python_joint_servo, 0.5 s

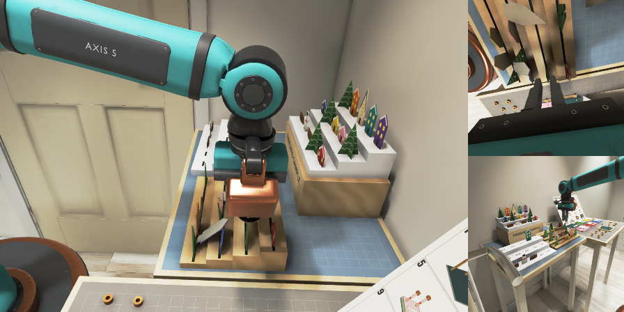R joints -13 10 93 0 78 85, 736 152 118, -1 1 -100, 95 30 0, 16. Camera 837 -243 475, -26 81 -53, 95 32 2
arm.servo_j([-0.219, 0.168, 1.618, 0.008, 1.355, 1.484])
arm.gripper.move(0.016)

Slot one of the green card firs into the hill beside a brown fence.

arm.servo_j([-0.213, 0.175, 1.638, 0.001, 1.326, 1.479])
